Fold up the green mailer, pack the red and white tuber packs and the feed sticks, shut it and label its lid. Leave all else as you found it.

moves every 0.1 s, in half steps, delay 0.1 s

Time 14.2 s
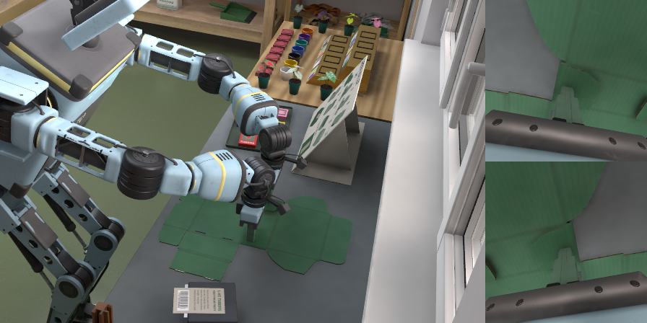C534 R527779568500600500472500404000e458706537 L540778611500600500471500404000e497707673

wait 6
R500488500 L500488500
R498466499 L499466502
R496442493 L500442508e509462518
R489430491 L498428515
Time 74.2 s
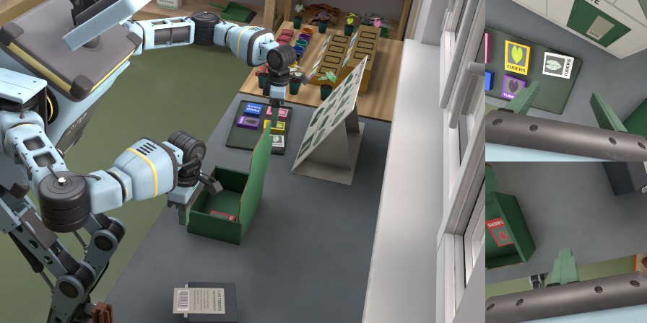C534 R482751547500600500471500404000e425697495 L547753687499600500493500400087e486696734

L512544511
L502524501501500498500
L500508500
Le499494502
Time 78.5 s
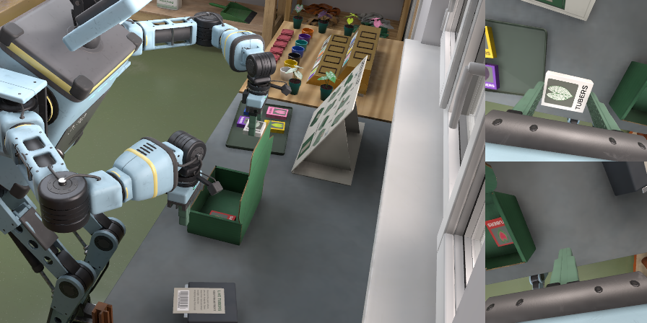C534 R482751547500600500471500404000e425697495 L528749662501600500473500404073e488695730

L458508404
L465510404
L472512402e528502421
L478512400e524500416
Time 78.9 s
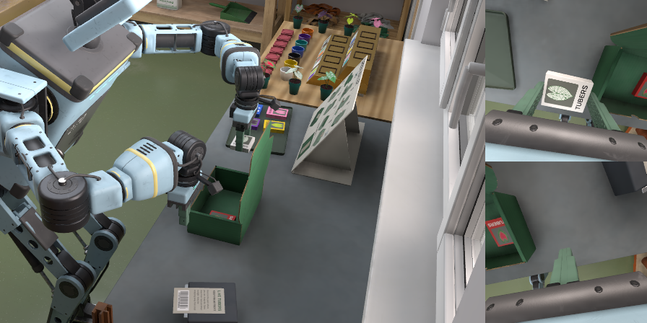C534 R482751547500600500471500404000e425697495 L519750641500600501471500404073e494696716

L482510399e519506414
L484512399e514508411
L485512402e509510408
L485512411e503508416
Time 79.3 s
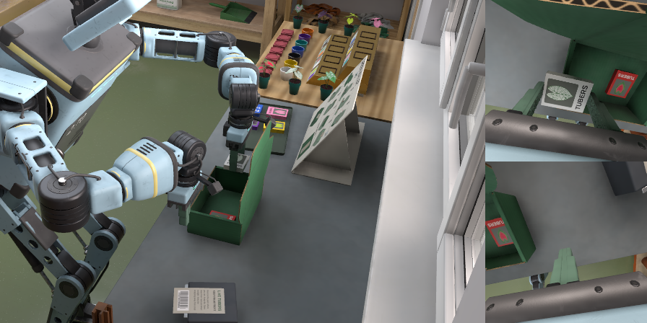C534 R482751547500600500471500404000e425697495 L515753618499600501471500404073e499697696

L487510433e500502440
L491506455
L496502478
hold
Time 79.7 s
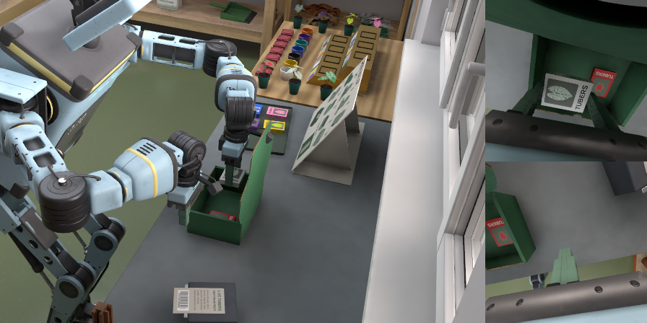C534 R482751547500600500471500404000e425697495 L512755605500600501471500404073e499698682

hold
hold
hold
L501514498499502498500
L501530498
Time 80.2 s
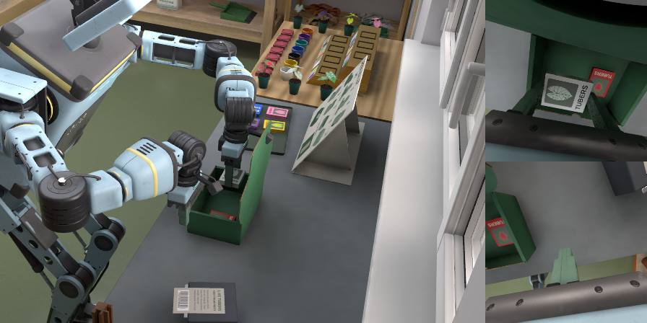C534 R482751547500600500471500404000e425697495 L513755605500600500471500404073e499698681

L500552500
L500566500
L500566500
L500556500
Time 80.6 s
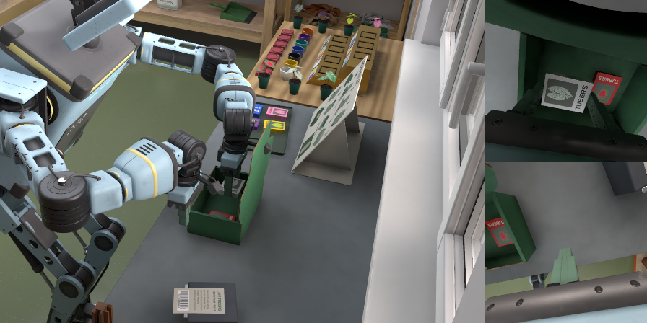C534 R482751547500600500471500404000e425697495 L513765605500600500470500405073e499704681

L500542500
L500532500
L500526500
L501522502500500500509e499504498
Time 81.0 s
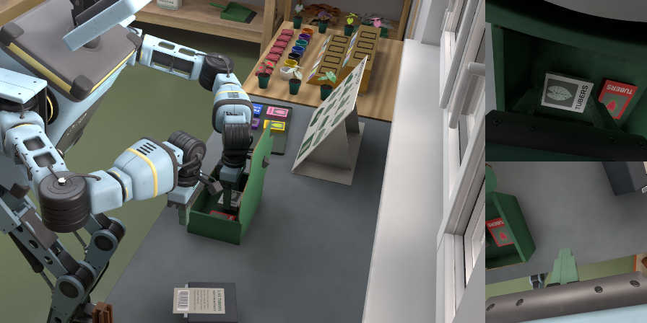C534 R482751547500600500471500404000e425697495 L513775605500600500470500405073e497710680

L501514502
L500504500
hold
hold
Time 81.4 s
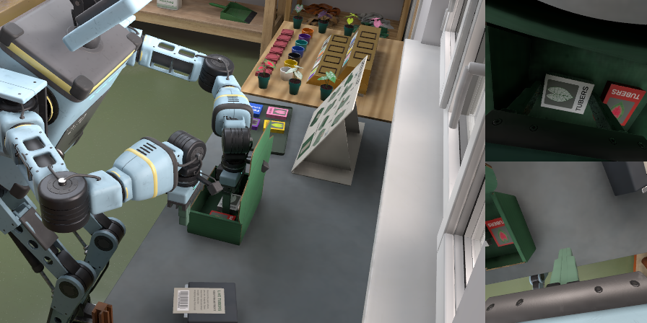C534 R482751547500600500471500404000e425697495 L513778605500600500470500405082e497710680

hold
L500482500
L500460500
L500432500
L500412500
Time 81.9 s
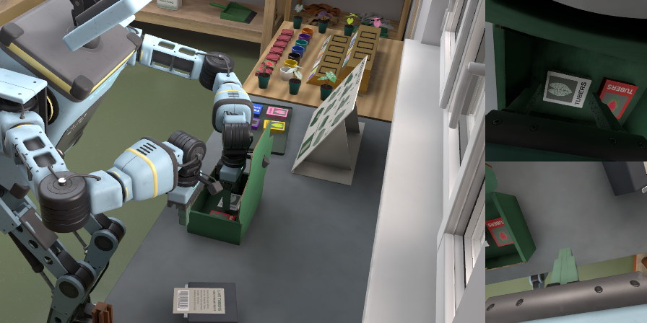C534 R482751547500600500471500404000e425697495 L513773605500600500470500405082e498708680

L501404510e508448512
L503408524e507450523
L510438557e504466557
L516472587e500482581
